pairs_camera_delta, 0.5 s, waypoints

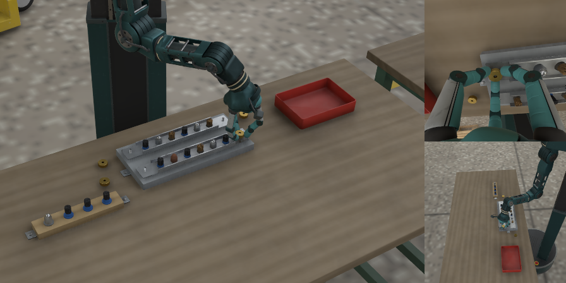R 75 -26 1932, -4 78 63, -100 -9 5, 21, tips 0 -18 153, 17 10 152, -16 9 152. Base. Camera 1229, 4 -78 -63

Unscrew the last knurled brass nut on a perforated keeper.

position x=+0 y=+1 z=-1 rotation rx=+2.4 ry=-47.7 rz=-38.5 grip=-18 thumb thumb_x=+0 thumb_y=+23 thumb_z=-13 index index_x=-28 index_y=-16 index_z=-19 middle middle_x=+26 middle_y=-15 middle_z=-19
